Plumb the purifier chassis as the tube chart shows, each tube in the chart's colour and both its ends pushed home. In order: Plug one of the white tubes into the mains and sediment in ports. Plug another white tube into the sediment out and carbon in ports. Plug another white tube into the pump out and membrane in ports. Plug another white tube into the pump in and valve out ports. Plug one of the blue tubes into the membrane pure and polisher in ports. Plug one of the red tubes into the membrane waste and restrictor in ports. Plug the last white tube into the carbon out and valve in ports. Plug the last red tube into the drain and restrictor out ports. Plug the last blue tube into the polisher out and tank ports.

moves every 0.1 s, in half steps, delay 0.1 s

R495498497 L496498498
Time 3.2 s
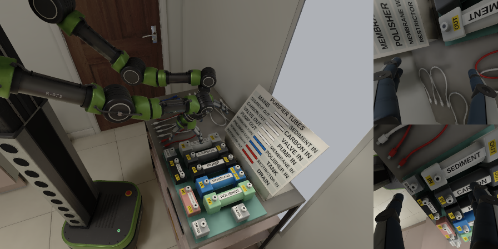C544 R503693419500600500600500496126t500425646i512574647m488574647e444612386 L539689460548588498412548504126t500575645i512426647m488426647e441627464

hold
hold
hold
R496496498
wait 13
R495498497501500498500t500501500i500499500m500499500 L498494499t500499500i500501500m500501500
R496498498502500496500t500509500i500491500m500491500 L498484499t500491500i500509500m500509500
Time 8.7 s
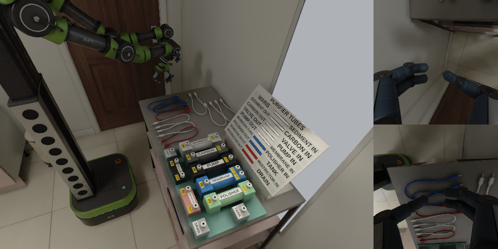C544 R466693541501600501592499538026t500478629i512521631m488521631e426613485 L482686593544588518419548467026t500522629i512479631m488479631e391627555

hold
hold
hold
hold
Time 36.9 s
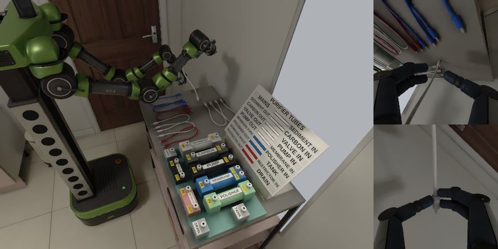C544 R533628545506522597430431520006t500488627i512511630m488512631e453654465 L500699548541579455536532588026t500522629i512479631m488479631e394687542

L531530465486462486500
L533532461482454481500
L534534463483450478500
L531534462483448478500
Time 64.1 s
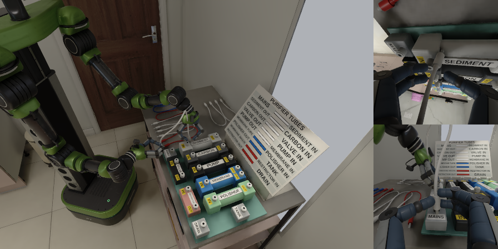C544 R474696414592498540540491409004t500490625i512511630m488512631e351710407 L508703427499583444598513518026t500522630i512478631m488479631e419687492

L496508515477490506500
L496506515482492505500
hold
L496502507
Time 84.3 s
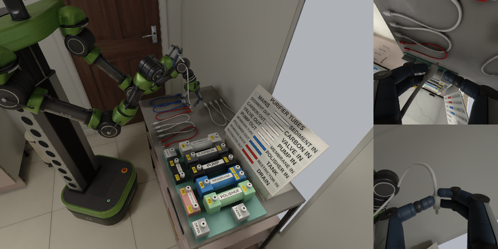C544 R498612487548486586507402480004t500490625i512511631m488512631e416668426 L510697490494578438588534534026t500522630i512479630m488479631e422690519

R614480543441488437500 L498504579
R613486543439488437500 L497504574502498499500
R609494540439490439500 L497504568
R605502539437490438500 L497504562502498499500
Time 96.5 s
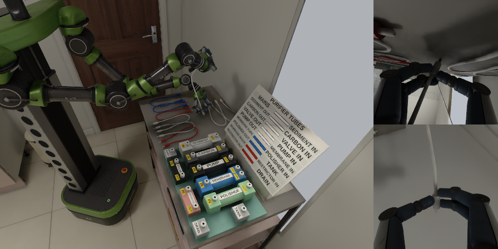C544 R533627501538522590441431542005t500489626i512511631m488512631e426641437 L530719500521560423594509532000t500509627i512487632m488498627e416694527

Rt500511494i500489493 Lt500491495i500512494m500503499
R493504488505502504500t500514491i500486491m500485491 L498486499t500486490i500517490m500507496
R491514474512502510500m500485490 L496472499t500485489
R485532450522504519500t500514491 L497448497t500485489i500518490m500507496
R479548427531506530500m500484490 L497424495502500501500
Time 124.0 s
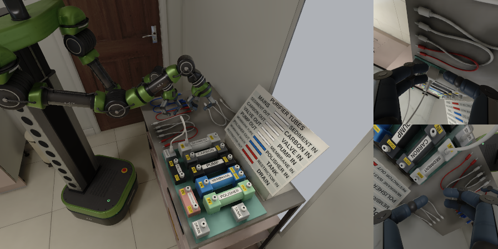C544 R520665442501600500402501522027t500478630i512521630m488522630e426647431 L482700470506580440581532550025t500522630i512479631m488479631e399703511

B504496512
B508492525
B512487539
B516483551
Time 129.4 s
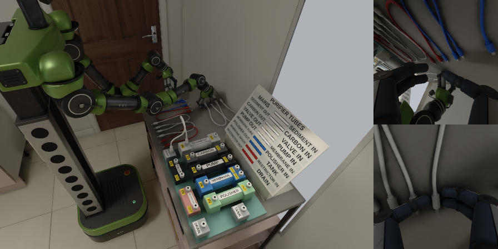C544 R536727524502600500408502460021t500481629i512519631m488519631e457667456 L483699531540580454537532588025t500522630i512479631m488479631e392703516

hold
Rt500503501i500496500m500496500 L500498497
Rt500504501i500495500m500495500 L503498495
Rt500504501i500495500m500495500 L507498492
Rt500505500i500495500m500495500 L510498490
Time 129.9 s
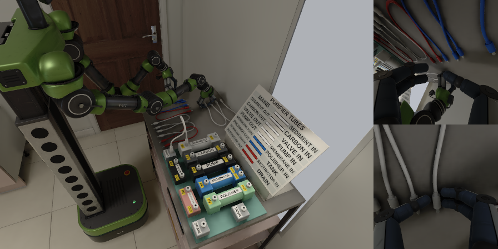C544 R536727525502600501408502460015t500484629i512515631m488516631e457667456 L484699531540580454536532588025t500522630i512479631m488479631e392703516

Rt500505500i500495500m500495500 L511498489
Rt500500501i500495500m500499500 L514498486
R496502495500500500500t500503498i500497498m500497498 L518498484
R496496495t500510493i500492495m500492495 L519500482
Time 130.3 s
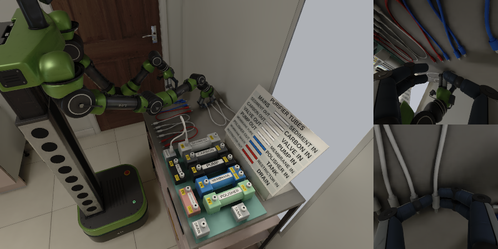C544 R536727525502600501408502460009t500486629i512512631m488513631e457667456 L486699529540580454537532587025t500522630i512479631m488479631e394703515

R499480496t500517488i500488492m500487492 L522500480
R499454496t500518487i500486491m500485491 L525498477
R499414498 L529496475
R498380497501502502500 L530496474
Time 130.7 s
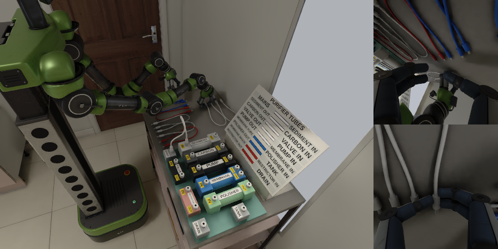C544 R536724524502600501408502460005t500489626i512511630m488512630e456668456 L490700526540580454536532587025t500522630i512479631m488479631e396702515

R499354498509508508500t500515490 L530498471
R499340496521516517500 L532498470
R502334493531524526500 L533498471
R501332492539528533500 L533498471
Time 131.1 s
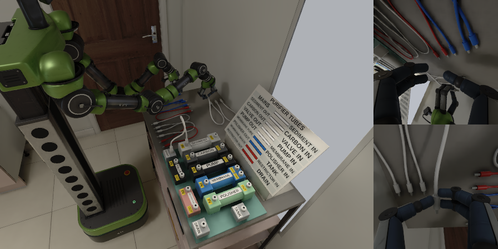C544 R536702524498600507406500465005t500489626i512511630m488512630e460664456 L495699522540580454536532587025t500522630i512479631m488479631e399700513

R503334488543530538500 L532498472
R503336488545530541500 L529498472500498500500
R503336485545532541500 L527498473
R502338480546532542500 L526498475
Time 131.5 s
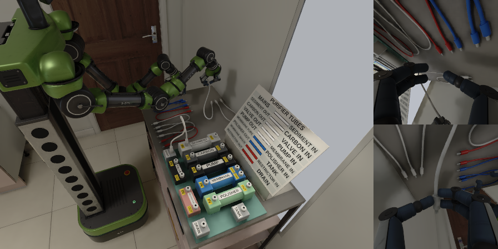C544 R536676524482593531403488480005t500489626i512511630m488512630e468655453 L500699518540580455536532588025t500522630i512479631m488479631e403699512

R503340478548532541500 L523498477
R503342475549532543500 L522498480
R503342472549532543500 L521498481
R504344469548532544500 L521498481
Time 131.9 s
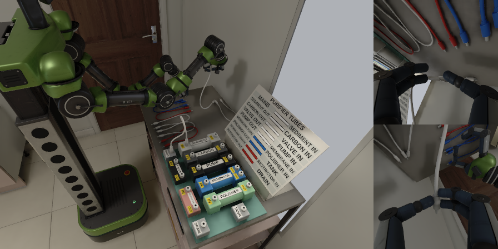C544 R537651521470576557405470491005t500489626i512511630m488512630e475648447 L504699515540580455536532588025t500522630i512479631m488479631e405697511

R504346466549532546500 L518498481
R506352465550532547500 L516498485
R504366463551532549500 L514498486
R506388465548530548500 L513498487
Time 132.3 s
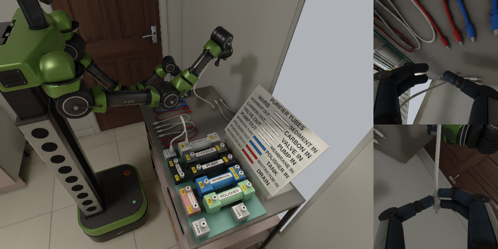C544 R538627517467550580414449497005t500489626i512511630m488512630e481644440 L507699512540580455536532588025t500522630i512479631m488479631e407696510

R503438472541524542500 L511498489
R502490480529518530500 L510498490
R500530490 L508498491
R499548496 L507498492
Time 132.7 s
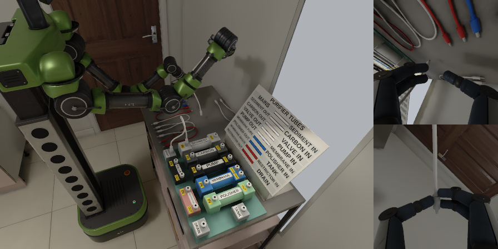C544 R539617513471525592426433495005t500489626i512511630m488512630e482649435 L509699510540580455536532588025t500522630i512479631m488479631e408696509

R496550498 L503498495
R497542500501500502500 L502498496
R496530498 L500498497502498499500
hold
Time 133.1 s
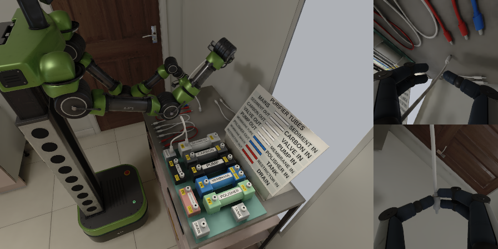C544 R539625513471523593428431494005t500489626i512511630m488512630e480654434 L510699509540580455536532588025t500522630i512479631m488479631e409695509

hold
R497500500 L497498500500500500500
hold
hold
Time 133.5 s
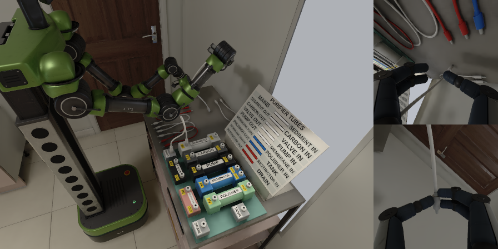C544 R539626513471523593428431494005t500489626i512511630m488512630e480655434 L510699509541580456535531588025t500522630i512479631m488479631e409695509

hold
hold
R496498501
R495498504 L497500502
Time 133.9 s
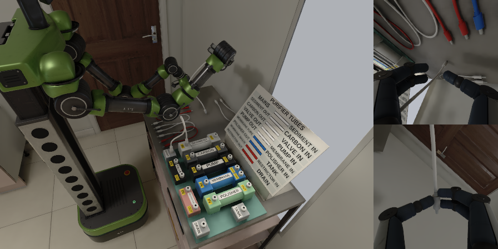C544 R539626513471523593428431494005t500489626i512511630m488512630e480655434 L510699509541580455535531588025t500522630i512479631m488479631e409695509

hold
hold
L497498500
hold
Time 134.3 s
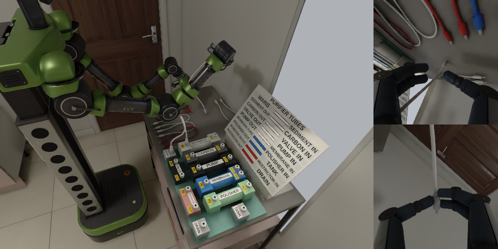C544 R539626513471523593428431494005t500489626i512511630m488512630e479655434 L510699510541580455535531588025t500522630i512479631m488479631e409695509

hold
L507508499499506496500
L519518498501512492500
L532532498502522483500
L539540497503532478500
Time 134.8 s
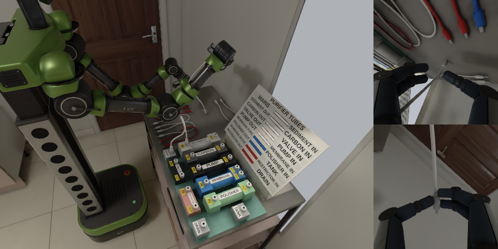C544 R539626513471523593428431494005t500489626i512511630m488512630e479655434 L513701509541578453541530586025t500522630i512479631m488479631e408696509

L543544497502538473500
L544544498501542469500
L546544497502542468500
L546544497502542468500
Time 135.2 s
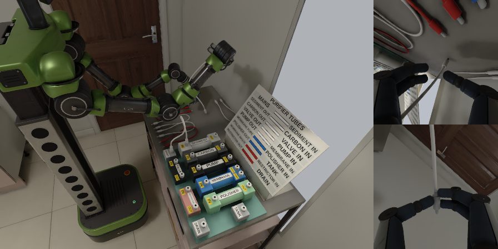C544 R539626513471523593428431494005t500489626i512511630m488512630e479655434 L520709509541573445563521575025t500522630i512479631m488479631e407696511

L547544491501540469500
L547544486500536472500
L544538478501526479500
L539532475
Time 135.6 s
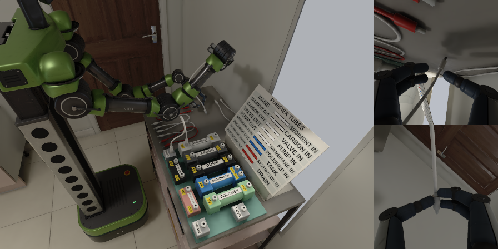C544 R539626513471523593428431494005t500489626i512511630m488512630e479655434 L528716506539567437579511560025t500522630i512479631m488479631e409695513

L530522474
L521516475
L514508482
hold
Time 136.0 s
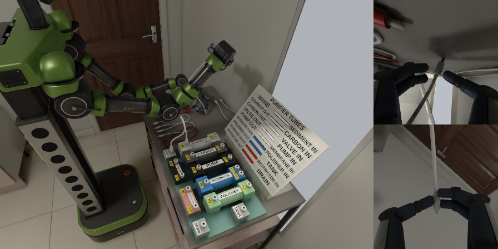C544 R539626513471523593428431494005t500489626i512511630m488512630e479655434 L532719503539567436581508558025t500522630i512479631m488479631e411694512

hold
L500500497
hold
hold
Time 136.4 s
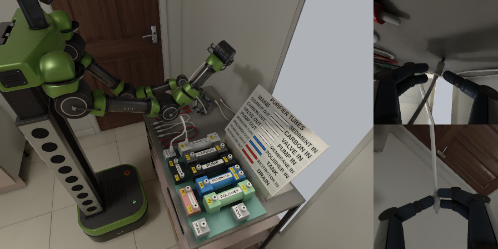C544 R539626513471523593428431494005t500489626i512511630m488512630e479655434 L533719502539567437581508559025t500522630i512479631m488479631e412693512

L497498500
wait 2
L503498498
L508500497
hold
L505500496
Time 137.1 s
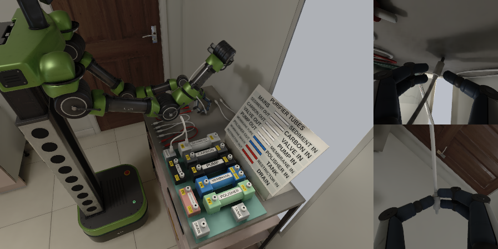C544 R539626513471523593428431494005t500489626i512511630m488512630e479655434 L534719502539567437581508559025t500522630i512479631m488479631e413692512

hold
L499498498
hold
hold
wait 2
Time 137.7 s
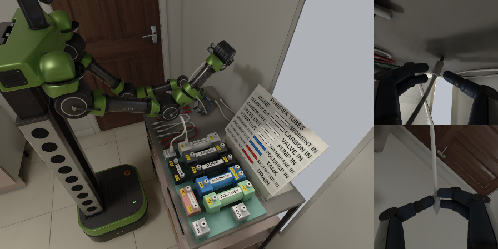C544 R539626513471523593428431494005t500490626i512511630m488513630e479655434 L534719501539567437581508559025t500522630i512479631m488479631e413692512

hold
hold
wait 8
Lt500498500i500502500m500502500
Lt500495500i500505500m500505500
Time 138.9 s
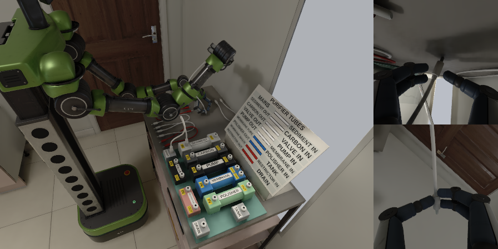C544 R539626513471523593428431494005t500490626i512511630m488513630e479655434 L534719501539567437581508559025t500522630i512479631m488479631e413692512

Lt500495500i500505500m500505500
Lt500495500i500505500m500505500
L496498501t500495500i500505500m500505500
Lt500495500i500505500m500505500
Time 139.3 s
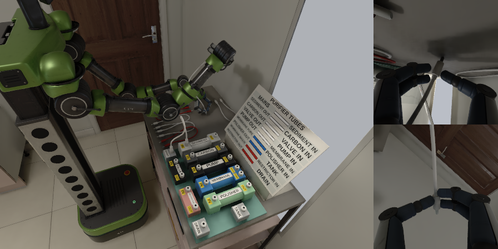C544 R539626513471523593428431494005t500490626i512511630m488513630e479655434 L534719501539567437581508559014t500516630i512485631m488485631e413692512

Lt500495500i500505500m500505500
Lt500500499i500500499m500505500
Lt500501500m500505500
Li500500499m500505499
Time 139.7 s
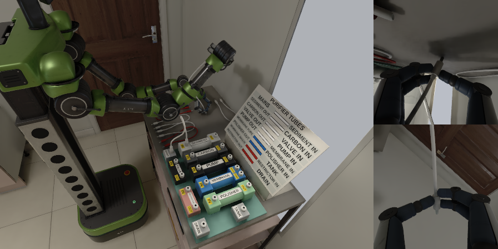C544 R539626513471523593428431494005t500490626i512511630m488513630e479655434 L534719502539567437581508559007t500513630i512487631m488491631e413692512

Lt500498499i500502500m500501499
Lt500492495i500506498m500504497
Lt500487491i500510495m500507495
Lt500487491i500511494m500507495
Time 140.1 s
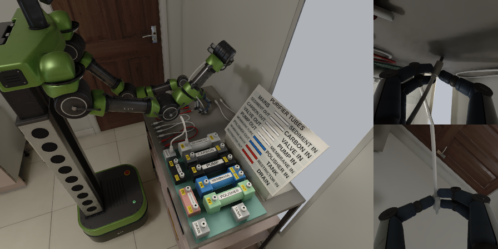C544 R539626513471523593428431494005t500490626i512511630m488513630e479655434 L534719502539567437581508559002t500511628i512487631m488495629e413692512

Lt500489494i500513494m500506497
Lt500490494
Lt500489494
Lt500489493i500514493m500504498
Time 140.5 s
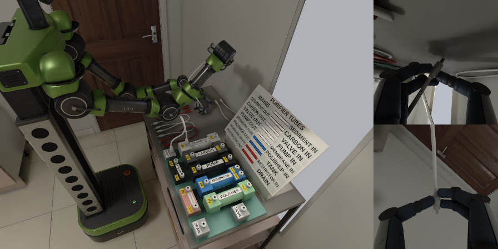C544 R539626513471523593428431494005t500490626i512511630m488513630e479655434 L534719502539567437581508559000t500508626i512486631m488500626e413692512

Lt500489493
Lt500488492i500515492
Lm500504498
hold
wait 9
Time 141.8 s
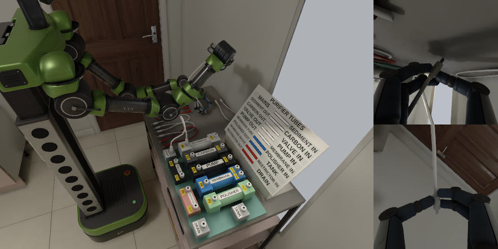C544 R539626513471523593428431494005t500490626i512511630m488513631e479655434 L534719502539567437581508559000t500507626i512486631m488500627e413692512

hold
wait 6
R490492500503504508500t500517487i500484490m500482489 L500490500t500486490i500518490m500506496
R481486505506512518500t500519485i500482489m500480488 L500478500t500481484i500522486m500510492
R466476509510522533500i500482488m500480487 L499462498t500480483i500523486m500511492
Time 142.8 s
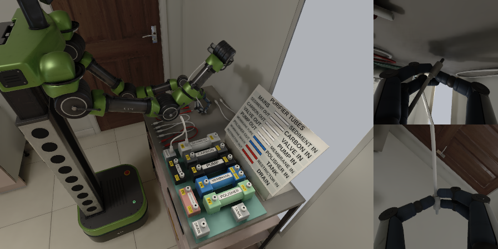C544 R539626513472521593429430495004t500490625i512511630m488513631e479655434 L534719502539567437581508559000t500507626i512486631m488501626e413692512

R453468512514530547500 L497448500
R442462510520536558500 L496430501i500524486
R437458507525538567500 L497418505498500501500m500509494
R433458502527540570500 L496408514497498505500
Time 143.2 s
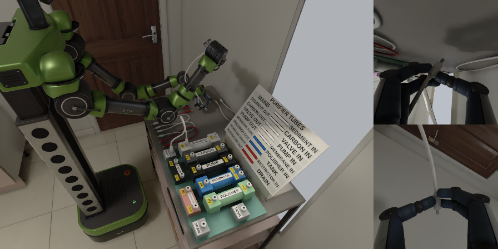C544 R531620515486505599452413498003t500492624i512511630m488513631e475663435 L534709502539567437581508559000t500506626i512486631m488502625e414691512

R433458496530540573500 L495404519495496507500
R434458488531538575500 L493404526495492509500
R435460480532538576500 L492402529493492511500
R438460473534534575500 L490404533493490511500
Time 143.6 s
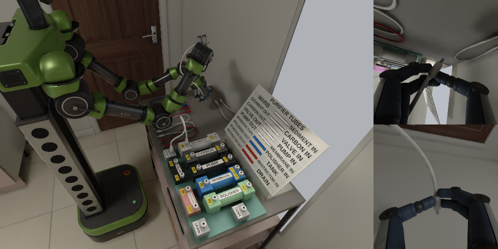C544 R523614515506490599483402491003t500492624i512511630m488513631e470670435 L533696505539566436579512560000t500506626i512486631m488503625e417688514

R440462466535534577500 L491404537493490511500
R442464459537532576500 L490406539493490511500
R444464452537530576500 L490406539491490512500
R447464445537528576500 L488406540491490512500
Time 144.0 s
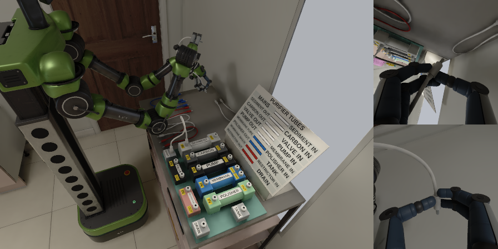C544 R514607508534479592524408470003t500492624i512511630m488513631e463679433 L532680511538566435574520564000t500506626i512486631m488503625e424682518

R449464441537526576500 L488408540491490512500
R449466438538524577500 L487408538494490512500
R451468434538522577500 L487410538494490512500
R453468430540522576500 L486414537495490509500
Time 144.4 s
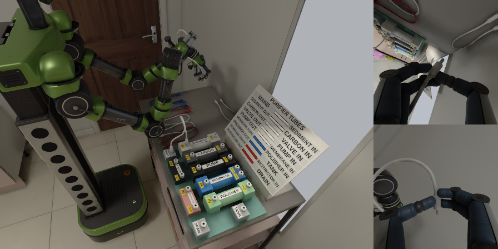C544 R506602499555480581551432448003t500492624i512511630m488513631e460682432 L530666517538566435569527567000t500506626i512486631m488503625e429674523

R453468428538520574500 L488422533495490509500
R456470428539518571500 L487432528496490508500
R460474433535516567500 L490440526496492508500
R466478440531514559500 L491448520497494505500
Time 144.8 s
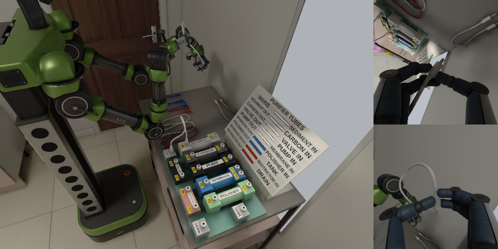C544 R500597488570489571565467431003t500492624i512511630m488513631e461682430 L529655522538566435563532570000t500506626i512486631m488503625e433668526

R470480450527512550500 L492456516497494505500
R476484463521508537500 L493466513
R480488472515506526500 L493476511497496502500
R488494484510504515500 L495484507498498501500
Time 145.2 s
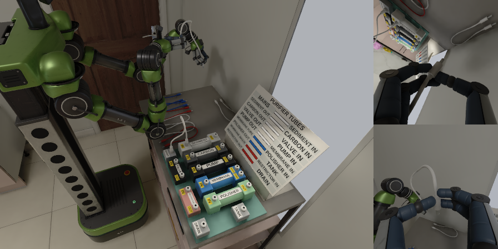C544 R497595481575497566566492425003t500492624i512511630m488513631e463681429 L528649525539566435561535571000t500506626i512486631m488503625e435664528

R493496491
hold
hold
hold
B500499499
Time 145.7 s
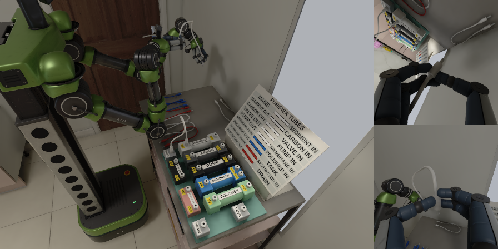C544 R496595480576499565565496424003t500492624i512510630m488513631e463680429 L528648525539566435560535572000t500506626i512486631m488503625e435664528

B497492491
B493479476
B488464459
R501498476503500500500 B484452447
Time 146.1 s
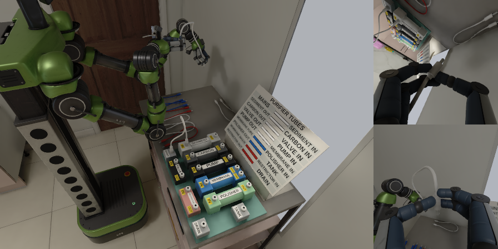C544 R497595471579499562562495421003t500492624i512510630m488513631e463680414 L531649515536565433564536568000t500506626i512486631m488503625e441664515

B482445440
R497498489 B481445439
B483451444
B486461455
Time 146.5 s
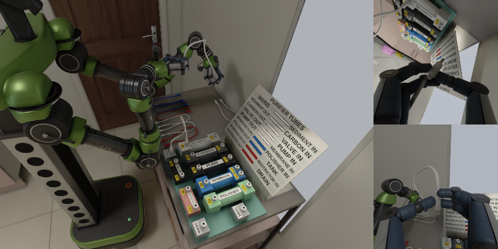C544 R502595424587499549549496413003t500492624i512510630m488513631e459680382 L542648462525566429573535558000t500506626i512486631m488503625e451664485

B491474470
B496489486
hold
hold
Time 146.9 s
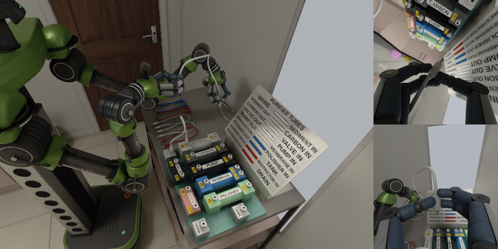C544 R499595398591498541540496409003t500492624i512510630m488513631e453680361 L542648433518566427579535551000t500506626i512486631m488503625e455664464

hold
hold
hold
hold
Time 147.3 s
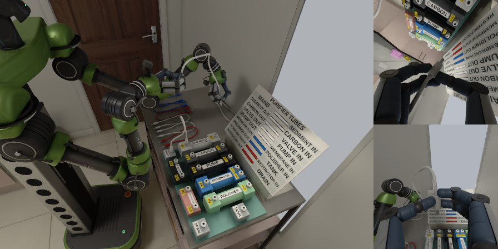C544 R500595400591499540540496409003t500492624i512510630m488513631e453680361 L543648435518565427578535551000t500506626i512486631m488503625e455664464

hold
hold
hold
hold
